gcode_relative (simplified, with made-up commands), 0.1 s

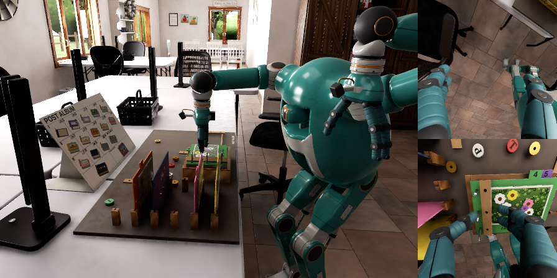R 500 -57 878, -2 -3 -100, -40 -92 3, 35, tips 0 -26 145, 12 25 147, -12 25 147. L 319 423 1053, 0 0 -100, 0 -100 0, 126, tips 0 75 145, 12 -74 147, -12 -74 147. Base. Camera 826 863 1275, -33 -87 -35, -94 35 1

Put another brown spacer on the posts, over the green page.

T1 G91 G1 X1.5 Y-0.6 Z-3.5 A-1.5 B0.4 C0.0 S34.5
